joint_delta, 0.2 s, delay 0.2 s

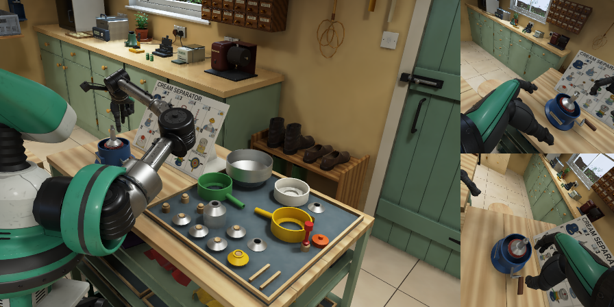R joints 118 20 -91 76 81 -69 40, 631 16 191, 1 1 -100, 94 34 1, 61, tips 15 9 124, 24 85 126, 6 85 126, -10 40 66, -21 39 60. L joints 46 75 -25 113 84 -42 67, 577 242 171, 25 -78 -57, -95 -30 1, 96, tips 15 12 123, 23 -106 124, 6 -106 125, -10 -40 66, -21 -39 60. Torso joints 192. Base. Camera -562 -569 738, 88 13 -45, 17 -98 5

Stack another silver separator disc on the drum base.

R458718531739533530389501t500499500i500500500m500500500r500500500l500500500 L501500500500499499501500t500500500i499500500m500500500r500500500l501500500 B500500500
